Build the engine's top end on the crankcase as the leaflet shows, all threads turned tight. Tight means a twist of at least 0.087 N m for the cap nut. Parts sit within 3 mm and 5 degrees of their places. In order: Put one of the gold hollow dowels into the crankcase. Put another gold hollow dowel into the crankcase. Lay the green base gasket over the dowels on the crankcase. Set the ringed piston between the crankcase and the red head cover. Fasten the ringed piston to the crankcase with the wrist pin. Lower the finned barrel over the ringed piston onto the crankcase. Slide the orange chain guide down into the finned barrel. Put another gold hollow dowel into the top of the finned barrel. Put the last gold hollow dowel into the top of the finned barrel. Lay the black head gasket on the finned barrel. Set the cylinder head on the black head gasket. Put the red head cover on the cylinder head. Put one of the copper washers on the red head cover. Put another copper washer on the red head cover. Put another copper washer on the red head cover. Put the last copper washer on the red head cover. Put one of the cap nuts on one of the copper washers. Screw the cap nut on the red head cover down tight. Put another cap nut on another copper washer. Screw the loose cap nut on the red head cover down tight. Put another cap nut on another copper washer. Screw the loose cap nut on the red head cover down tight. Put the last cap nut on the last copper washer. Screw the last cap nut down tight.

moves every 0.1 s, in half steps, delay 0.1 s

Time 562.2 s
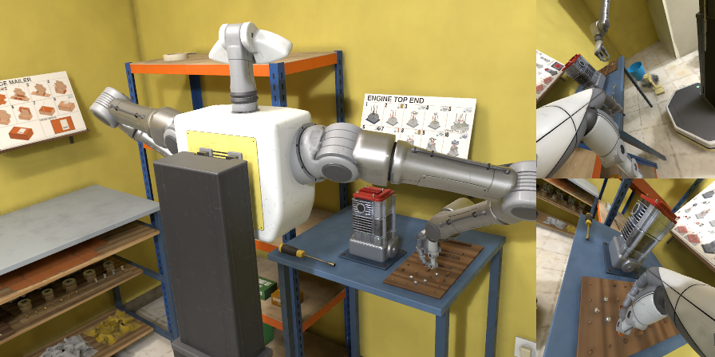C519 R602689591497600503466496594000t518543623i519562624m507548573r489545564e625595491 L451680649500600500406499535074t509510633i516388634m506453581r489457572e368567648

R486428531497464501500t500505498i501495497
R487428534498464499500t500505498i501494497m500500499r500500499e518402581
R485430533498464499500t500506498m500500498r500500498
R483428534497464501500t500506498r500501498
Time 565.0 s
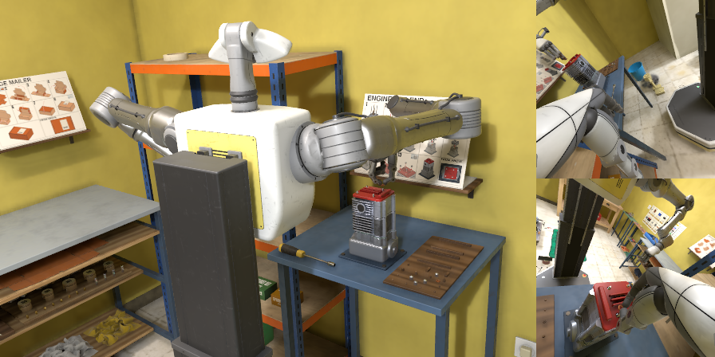C519 R581645643497600497400497492000t518543622i519562625m507547573r489545565e614577565 L450680649500600500406500535074t509510633i516388634m506453581r489457572e368566648

R502502501
R503508505
R501510504
R499508502
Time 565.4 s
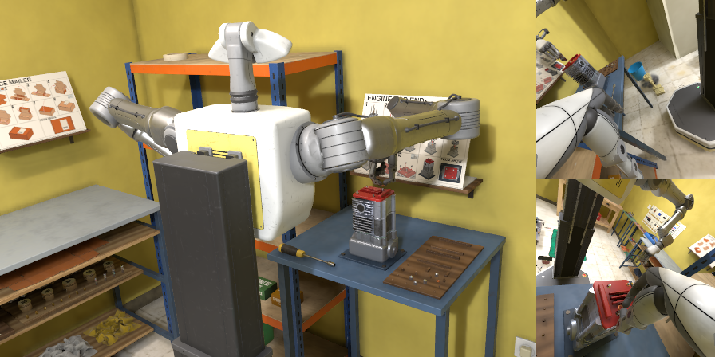C519 R581647644497600497400496492000t518543622i519562625m507547573r489545565e614579567 L450680649500600500406500535074t509510633i516388634m506453581r489457572e368566648

hold
R501500498
R501500496
hold
hold
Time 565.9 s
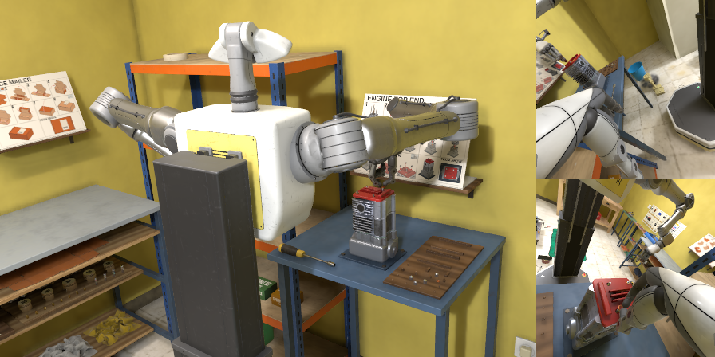C519 R581647644497600497400497492000t518543622i519562625m507547573r489545565e613579567 L450680649500600500406500535074t509510633i516388634m506453581r489457572e368566648

hold
hold
hold
R502498494
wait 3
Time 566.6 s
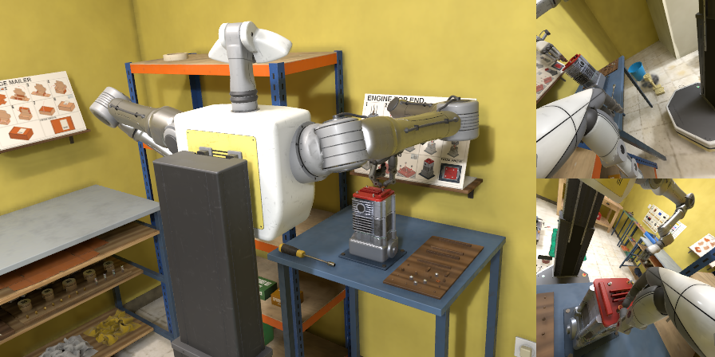C519 R582647644497600497400497492000t518543622i519562625m507547573r489545565e614579567 L450680649500600500406500535074t509510633i516388634m506453581r489457572e368566648

hold
R499500497
hold
R501500498
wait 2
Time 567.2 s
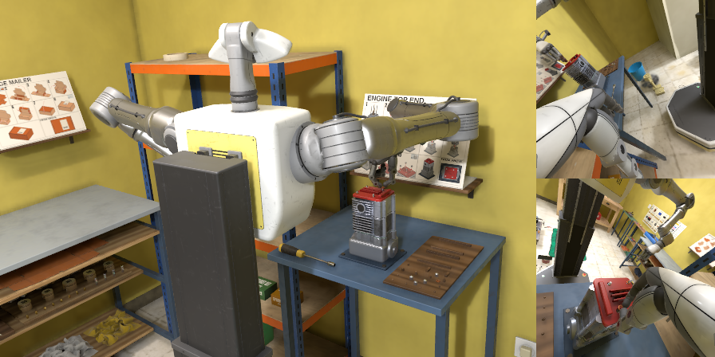C519 R582648644497600497400497492000t518543622i519562625m507547573r489545565e613580567 L450680649500600500406500535074t509510633i516388634m506453581r489457572e368566648

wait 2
R501500498
hold
R501500498
R501500496
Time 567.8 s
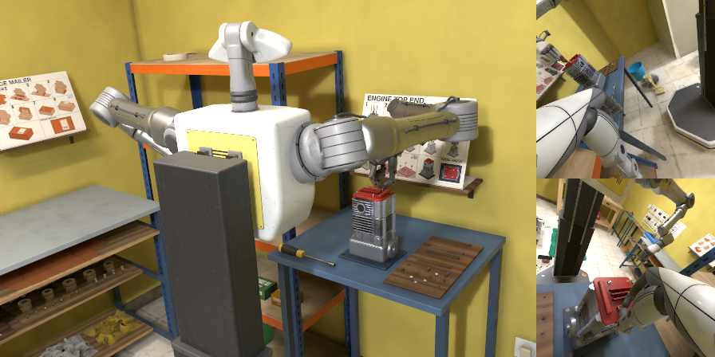C519 R582648645497600497400497492000t518543622i519562625m507547573r489545565e613580567 L450680649500600500406500535074t509510633i516388634m506453581r489457572e368566648

R501500496
R499500497
hold
R499500496
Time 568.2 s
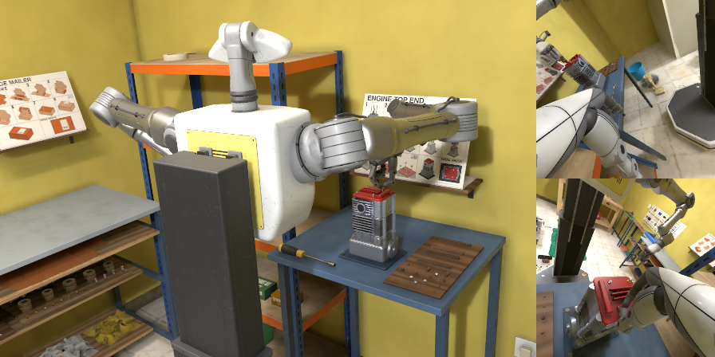C519 R582648645497600497400497492000t518543622i519562625m507547573r489545565e613580567 L450680649500600500406500535074t509510633i516388634m506453581r489457572e368566648

hold
hold
hold
R501500496
hold
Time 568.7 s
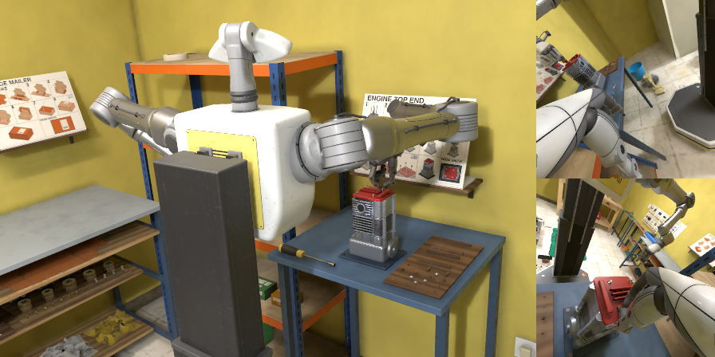C519 R582649645497600497400497492000t518543622i519562625m507547573r489545565e613580567 L450680649500600500406500535074t509510633i516388634m506453581r489457572e368566648

hold
hold
R499500497
R499502497
R501502496
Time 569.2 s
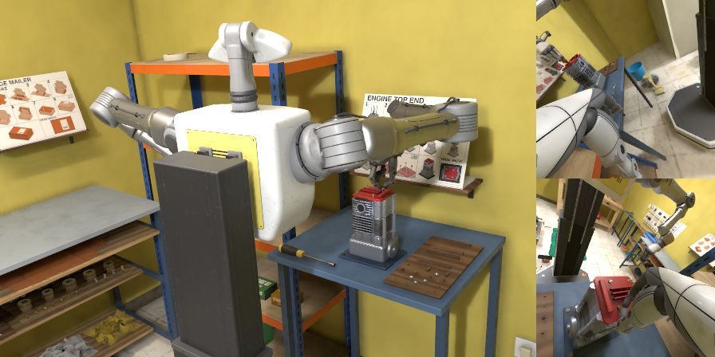C519 R582649645497600497400497492000t518543622i519562625m507547573r489545565e613581567 L450680649500600500406500535074t509510633i516388634m506453581r489457572e368566648

R501502496
hold
hold
hold
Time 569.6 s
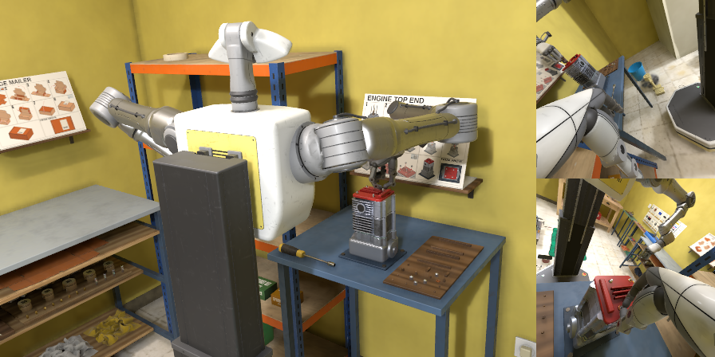C519 R582650645497600497400497492000t518543622i519562625m507547573r489545565e613581567 L450680649500600500406500535074t509510633i516388634m506453581r489457572e368566648

Rt500501500i500498499
Rt500501500i500499500
Rt500499500i500501500
hold
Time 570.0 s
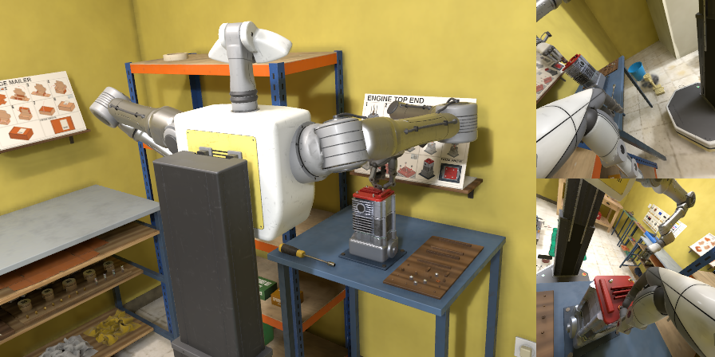C519 R582650645497600497400497492000t518543623i519562625m507547573r489545565e613581567 L450680649500600500406500535074t509510633i516388634m506453581r489457572e368566648

Rt500498500i500502500
Rt500497500i500502500m500500501r500500501
Rt499494500i499504500m500500504r500499503
Ri499502499m500499505r500499505
Rm500500505
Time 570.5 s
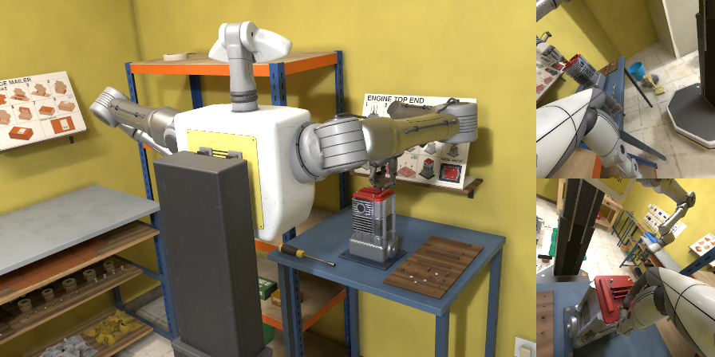C519 R582650645497600497400497492002t518539623i519565625m507547575r489544567e613581567 L450680649500600500406500535074t509510633i516388634m506453581r489457572e368566648

Ri500499499r500500503
R499492496m500500502
R499482496r500500501
R499472502e495480509
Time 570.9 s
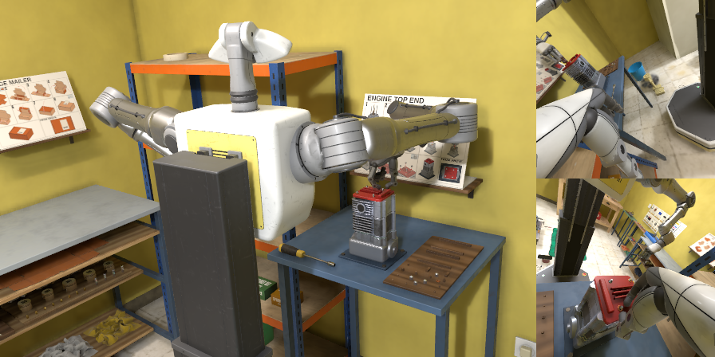C519 R582649645497600497400497492004t517536623i518565624m507547579r489544570e613580567 L450680649500600500406500535074t509510633i516388634m506453581r489457572e368566648

R499466508
R500470513
R499478510
R499486504m499500501r500500501
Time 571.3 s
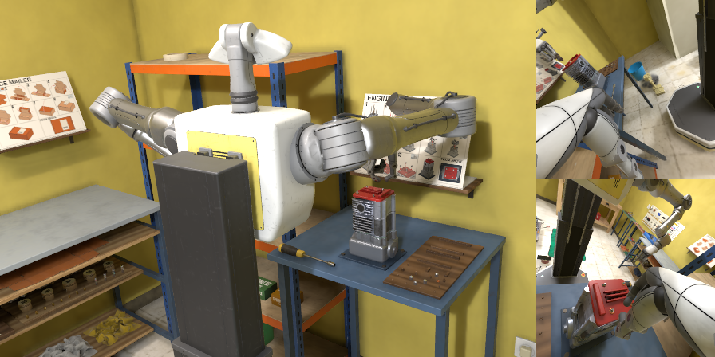C519 R582643647497600497400497492003t517536623i518565624m507547579r489544571e612577569 L450680649500600500406500535074t509510633i516388634m506453581r489457572e368566648

R499490502
hold
hold
hold
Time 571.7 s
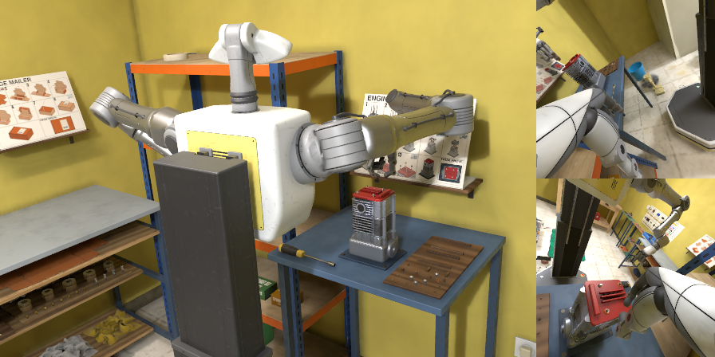C519 R581641648497600497400497492003t517536623i519565624m506546580r489544572e611576570 L450680649500600500406500535074t509510633i516388634m506453581r489457572e368566648

hold
R506498489500506500500t500499500i500501500
R511498478500516500500
R516498465500524500500
R519498456500532500500
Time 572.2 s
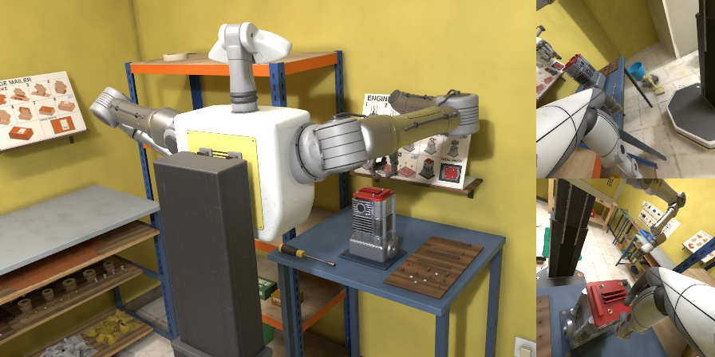C519 R583641645497600497400497503005t517536623i519566624m506547580r489544572e616575563 L450680649500600500406500535074t509510633i516388634m506453581r489457572e368566648

R522498452499536502500e536488434
R522498451501536503500e534482429
R522498452502536501500
R522498452500536500500
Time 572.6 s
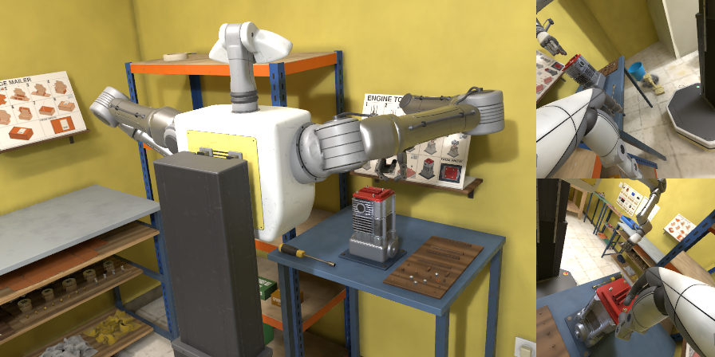C519 R588641636496600498404497527005t517536623i519566624m506547580r489544572e622572551 L451680649500600500406500535074t509510633i516388634m506453581r489457572e368566648

R522498452500536500500
R522500452502536501500
R522500452502536501500
R522502452499536502500e509476434
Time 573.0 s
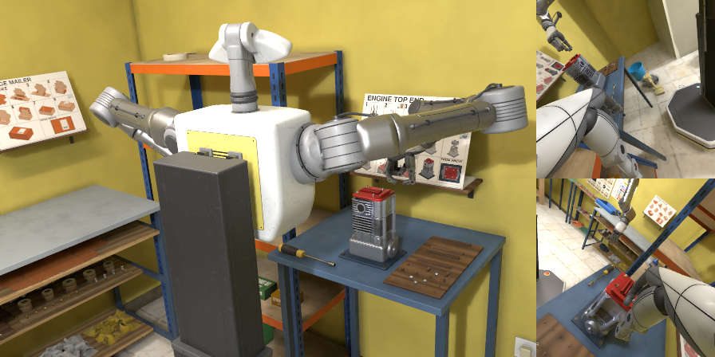C519 R593641625496600500417497555005t517536623i519566624m506547580r489544572e627566530 L451680649500600500406500535074t509510633i516388634m506453581r489457572e368566648

R519506456499536502500e505478445
R517512459500536500500e503478446
R516520463501536498500
R515526467501536498500
